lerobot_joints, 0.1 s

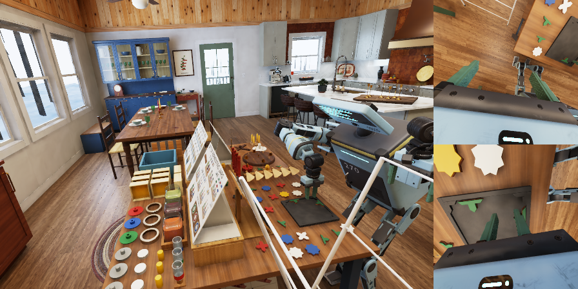R joints 137 18 -109 116 -81 71 6, 395 -35 52, 0 0 -100, -100 3 0, 34. L joints 31 124 26 111 131 -98 32, 364 380 322, 0 0 -100, 0 -100 0, 110. Torso joints 358. Base. Camera 1159 812 763, -27 -90 -35, -95 31 -6
{"right_j1.pos": 137.4, "right_j2.pos": 18.1, "right_j3.pos": -108.8, "right_j4.pos": 116.2, "right_j5.pos": -80.7, "right_j6.pos": 71.4, "right_j7.pos": 5.9, "right_grip.pos": 31, "left_j1.pos": 31.3, "left_j2.pos": 123.9, "left_j3.pos": 25.7, "left_j4.pos": 111.3, "left_j5.pos": 131.5, "left_j6.pos": -98.2, "left_j7.pos": 32.2, "left_grip.pos": 100, "t1.pos": 358.3, "forward.pos": 0.0, "left.pos": 0.0, "turn_left.pos": 0.0}

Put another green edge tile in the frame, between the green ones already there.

{"right_j1.pos": 136.6, "right_j2.pos": 24.5, "right_j3.pos": -109.3, "right_j4.pos": 113.5, "right_j5.pos": -81.0, "right_j6.pos": 73.3, "right_j7.pos": -10.9, "right_grip.pos": 35, "left_j1.pos": 31.4, "left_j2.pos": 123.9, "left_j3.pos": 25.7, "left_j4.pos": 111.3, "left_j5.pos": 131.5, "left_j6.pos": -98.3, "left_j7.pos": 32.2, "left_grip.pos": 100, "t1.pos": 358.3, "forward.pos": 0.1, "left.pos": 0.0, "turn_left.pos": 0.0}
